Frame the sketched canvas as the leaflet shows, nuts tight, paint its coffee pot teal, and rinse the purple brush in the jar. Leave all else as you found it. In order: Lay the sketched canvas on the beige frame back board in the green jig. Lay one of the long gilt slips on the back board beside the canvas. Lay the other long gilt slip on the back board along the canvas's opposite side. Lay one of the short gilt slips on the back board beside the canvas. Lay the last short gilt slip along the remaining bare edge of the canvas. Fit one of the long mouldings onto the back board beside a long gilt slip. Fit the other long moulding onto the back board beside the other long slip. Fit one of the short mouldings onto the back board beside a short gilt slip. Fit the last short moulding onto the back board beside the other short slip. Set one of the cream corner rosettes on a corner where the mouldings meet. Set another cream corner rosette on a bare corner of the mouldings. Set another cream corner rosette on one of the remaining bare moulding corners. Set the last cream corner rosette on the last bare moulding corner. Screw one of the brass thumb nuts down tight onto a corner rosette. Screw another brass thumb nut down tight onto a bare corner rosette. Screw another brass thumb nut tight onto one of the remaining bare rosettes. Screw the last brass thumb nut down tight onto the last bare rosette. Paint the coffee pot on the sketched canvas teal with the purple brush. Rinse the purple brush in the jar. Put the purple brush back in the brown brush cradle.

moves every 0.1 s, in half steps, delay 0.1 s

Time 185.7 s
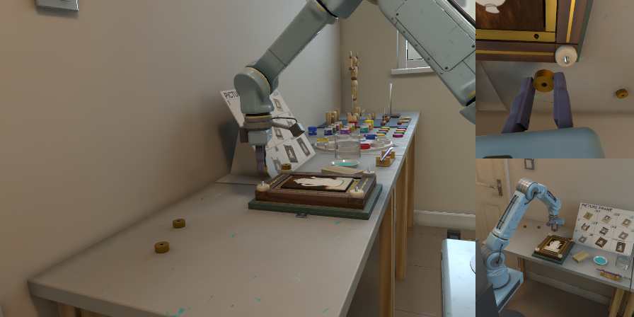C512 R514557478500600500488500401025e569460440

R583500505500428500500e570478509
R585500505500428500500e571480506
R587498506500428500500
R585500505500426500500
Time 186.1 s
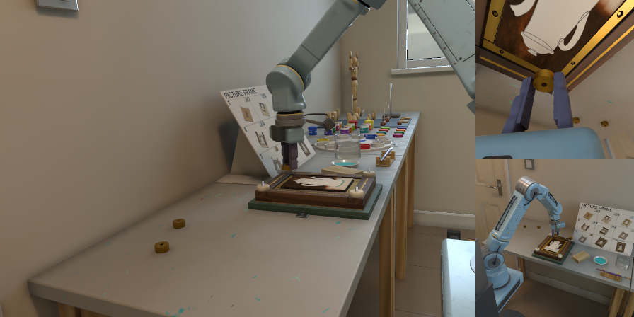C512 R533557478501600500542500409025e584455441

R586500503500426500500
R583500505500428500500
R583500505500430500500
R583500505500428500500
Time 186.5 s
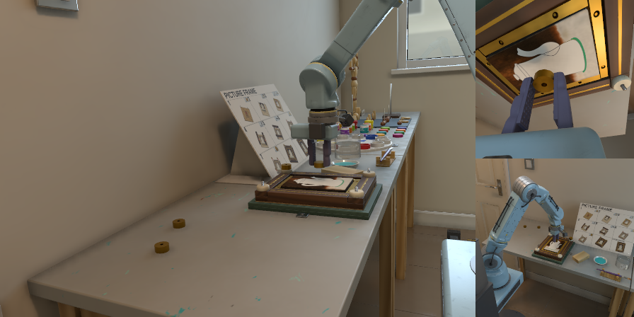C512 R552557479501600500584500445025e598451440

R586500503500428500500
R583500505500428500500
R581500504500430500500
R571504504500440500500
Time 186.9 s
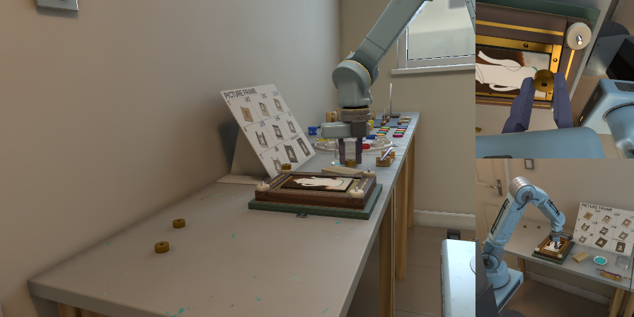C512 R570557480500600500600500497025e611449437

R555506504500454500500e545504501
R529506501500474498500e532504506
R510502501e512502503
R500500500500498500500
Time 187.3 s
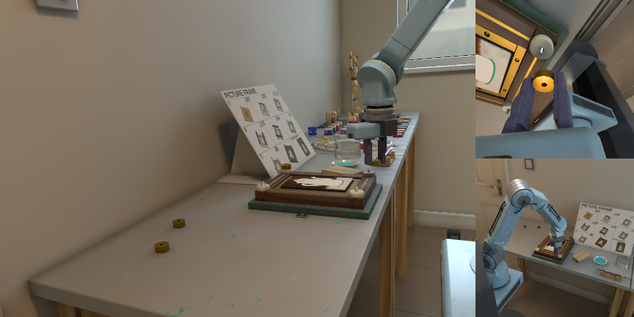C512 R583558480500600501595500531025e620449436

hold
hold
hold
R495500511
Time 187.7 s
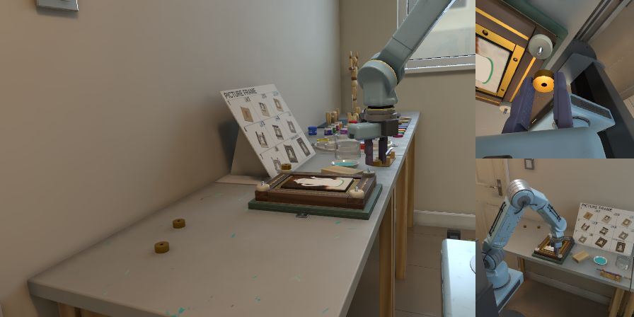C512 R583558480500600501595500532025e620449436

R492502523
R489508528
R489510528
R493512519
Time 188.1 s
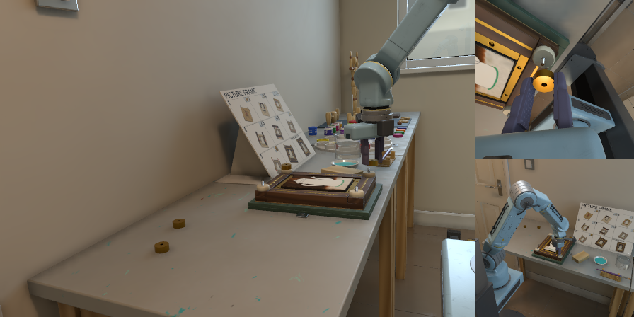C512 R581558484500600500595500532025e620451440

R498514508
R500510500500500500500
R500508500
R500506500
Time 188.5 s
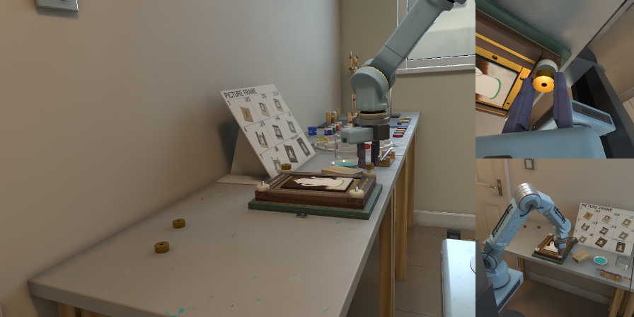C512 R580561487500600500595500532025e620453444

hold
hold
R500502500
R500506500
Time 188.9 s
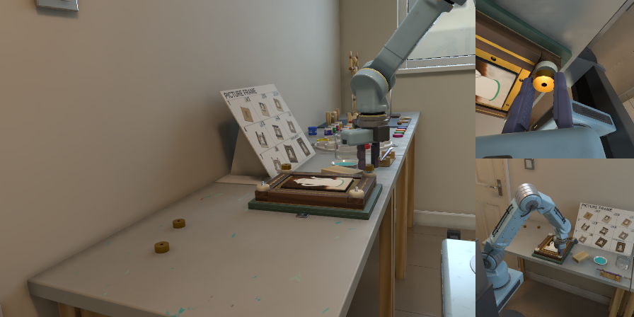C512 R580562487500600500595500532025e620453444

R500506500
R500504500500506500500
R501504496500532500500
R501504494500562500500
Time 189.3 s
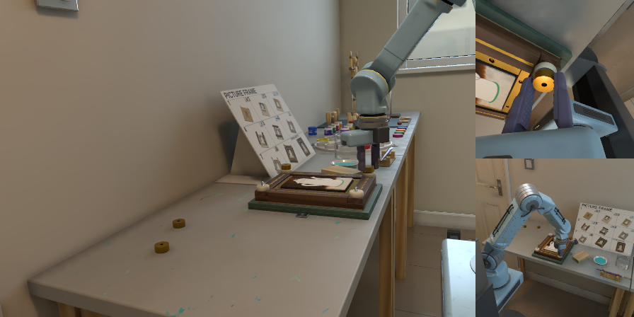C512 R580563487501600500596499527025e619454445

R501504490500586500500
R499506489500604500500
R497506489498614501500
R495506488500616502500
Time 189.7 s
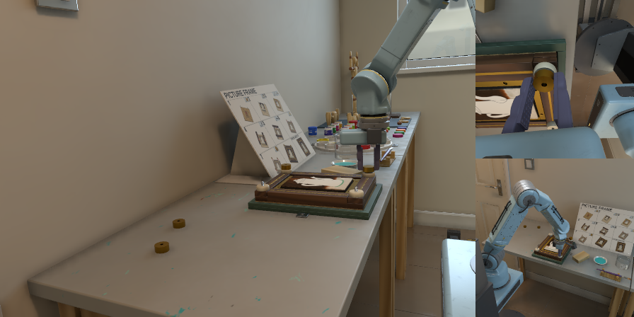C512 R580563485501600500592499461025e614451442

R492506492500614500500
R489506493498614500500
R489506495498614500500
R488506497498614500500
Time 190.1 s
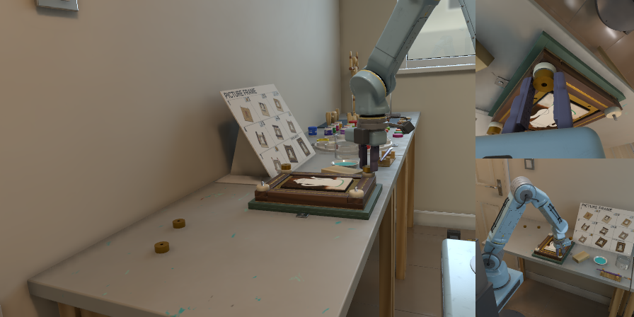C512 R578563483500600500532500405025e606449438

R487506501498616500500
R489506503498618500500
R488506505498620501500
R490506508498618501500
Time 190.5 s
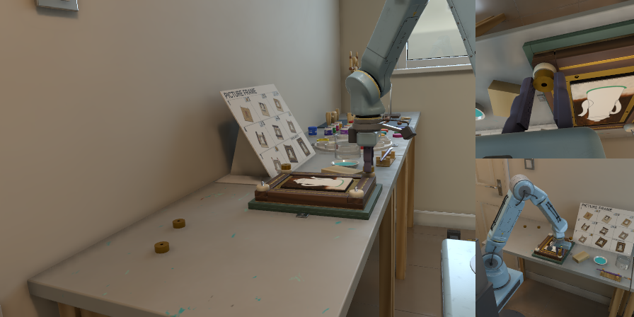C512 R576563483500600500448500415025e599449436

R493508511498620501500
R495508511498622501500
R497508512498622501500
R501508513498620501500
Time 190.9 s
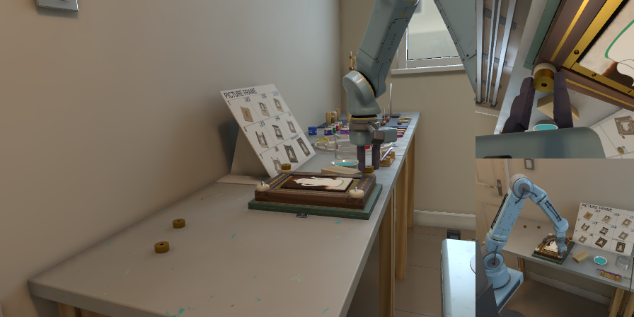C512 R574563485500600501401500487025e591449435

R503508511498620501500e474508504
R505508512500622502500
R508508510500622502500
R511508507500620502500
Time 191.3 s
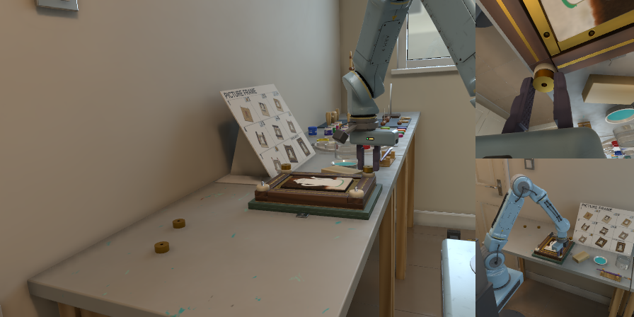C512 R575563488500600501428500569025e585450434

R511508505500618502500
R514510503500622502500
R513510499500620500500
R513510497498620500500
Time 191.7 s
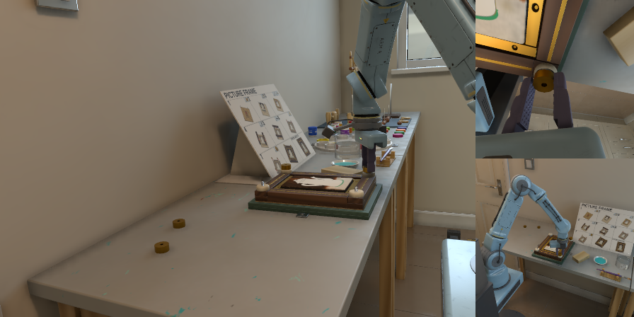C512 R578563489500600501509499600025e577452432

R512510495498618500500
R510510492500618500500e459516492
R509510490500620500500e455518491
R505510489500618500500e447522489
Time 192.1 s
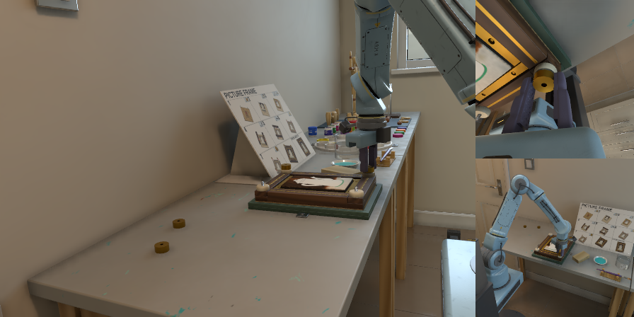C512 R580563487500600500583500556025e569455430

R503510488499606498500e447524491
R501510490499590498510
R500510494499560498507
R499508498500526498500
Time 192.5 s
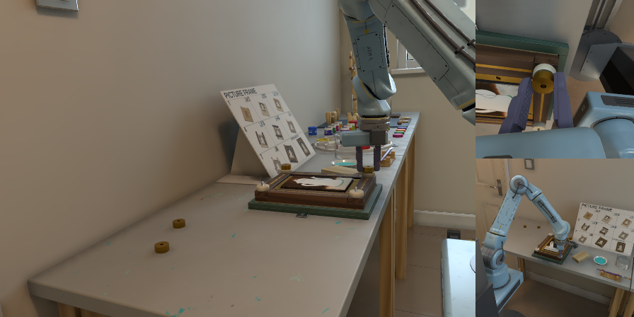C512 R581563485500600500599500486032e559459427

R500502502500488500500
R503500505500452500500
R501500511500420500500
R499500512500396500500
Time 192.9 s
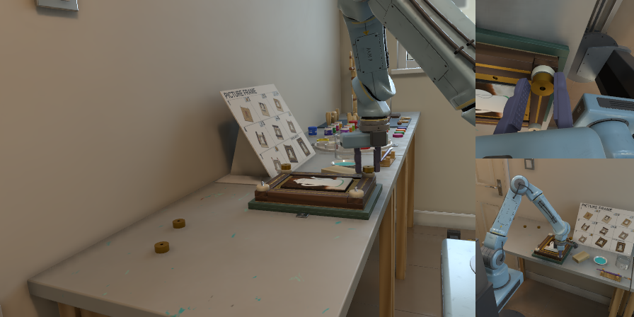C512 R581564486501600500600499505032e559459428

R495498513500386500500
R491498512500384500500
R487500509500382500500
R488500507500382502500
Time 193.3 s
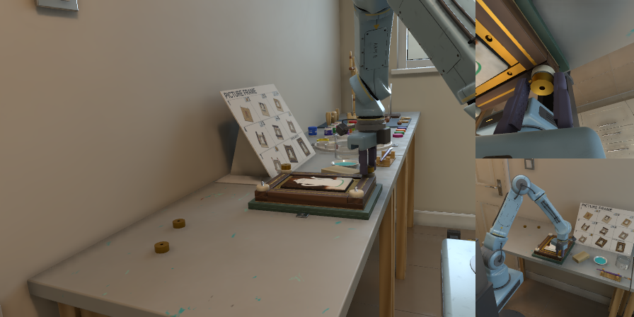C512 R579564489501600500561499579032e569455431

R486498505500382502500
R485498500502384500500
R484500496502382500500
R485500494500382500500e539492508
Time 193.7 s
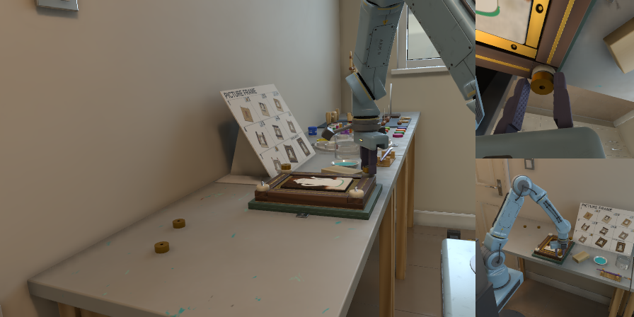C512 R576564489500600501476499597032e578452433

R488500491500384500500
R490498489500382500500
R493498486500382500500
R496500484500380500500
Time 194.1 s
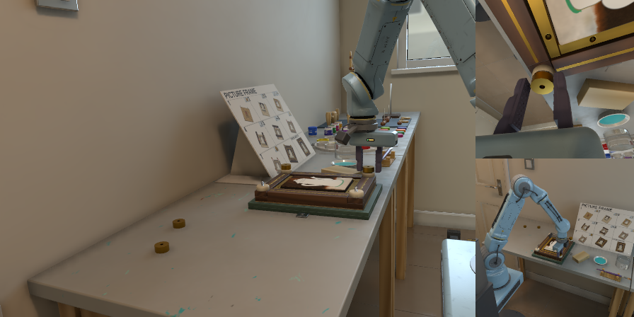C512 R574563487499600500410499543032e585451435

R500500484502384500500
R504500484502384500500
R505498487500382498500
R509500490500384498500
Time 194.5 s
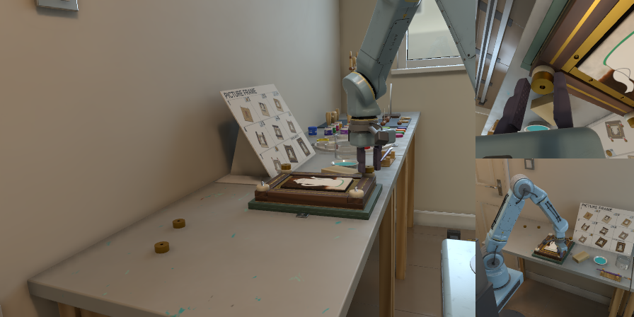C512 R574563484499600500410499457032e592449435

R511500490500382500500
R514498493500384500500
R514498495500386500500
R515500498500388500500
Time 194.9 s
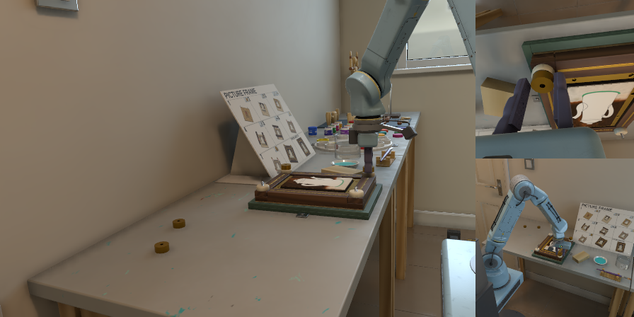C512 R576563482500600499475500403032e599449436

R514500501500388500500
R513500505500388502500e542506515
R513500507500388502500e544508515
R512500511500388500500e539508516
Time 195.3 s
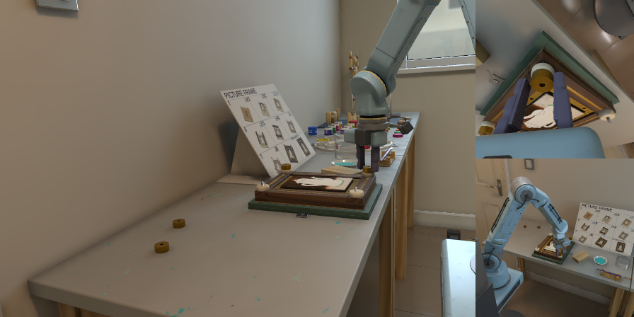C512 R579563483500600499557499418032e607449438

R507498512502388500500
R505500514500388500500
R503500513500392500500
R499500512500406500500
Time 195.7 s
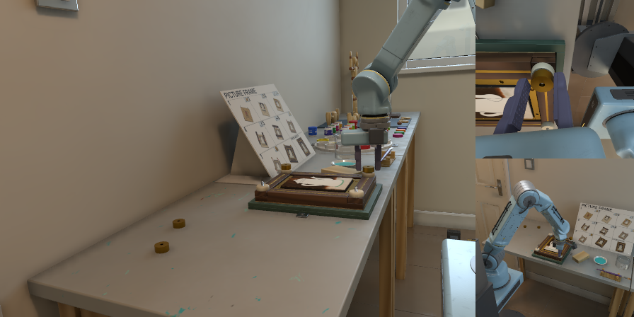C512 R581563485501600500599499489032e615452442

R499498510500428500500
R499500506500460500500
hold
hold
